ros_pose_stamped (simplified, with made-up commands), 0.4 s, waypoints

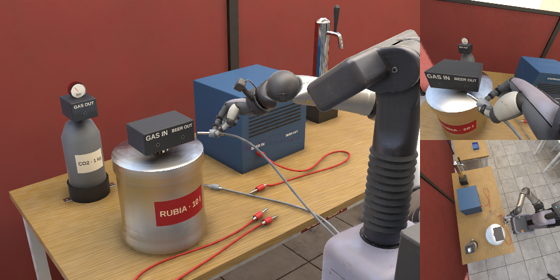R 544 17 308, 16 64 -75, 97 -24 0, 4, tips 15 28 104, 13 51 105, 6 38 53, -8 36 47. Base. Camera -365 529 749, 80 -44 -41, -49 -87 -4
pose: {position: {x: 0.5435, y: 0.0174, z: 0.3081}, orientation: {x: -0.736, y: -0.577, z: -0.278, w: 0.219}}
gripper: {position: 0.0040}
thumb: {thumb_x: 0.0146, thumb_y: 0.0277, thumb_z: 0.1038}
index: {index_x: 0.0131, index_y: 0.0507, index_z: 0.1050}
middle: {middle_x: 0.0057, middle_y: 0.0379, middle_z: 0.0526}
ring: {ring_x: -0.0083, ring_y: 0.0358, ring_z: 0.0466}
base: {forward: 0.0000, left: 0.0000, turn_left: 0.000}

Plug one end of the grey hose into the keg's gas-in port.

pose: {position: {x: 0.5429, y: 0.0178, z: 0.3086}, orientation: {x: -0.736, y: -0.577, z: -0.279, w: 0.220}}
gripper: {position: 0.0000}
thumb: {thumb_x: 0.0170, thumb_y: 0.0524, thumb_z: 0.0925}
index: {index_x: 0.0181, index_y: 0.0265, index_z: 0.0930}
middle: {middle_x: 0.0057, middle_y: 0.0379, middle_z: 0.0525}
base: {forward: -0.0051, left: 0.0472, turn_left: 0.006}
